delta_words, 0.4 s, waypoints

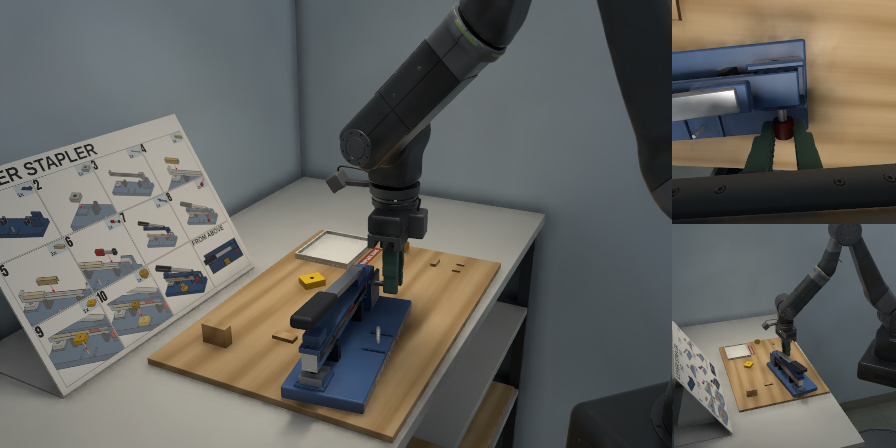R 77 436 849, 0 100 0, 33 0 95, 18. Base. Camera 1349, -1 38 93, 100 1 0

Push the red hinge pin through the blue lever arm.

R left 10 up 1 away 3 tipaway 0 close 8 B500500500
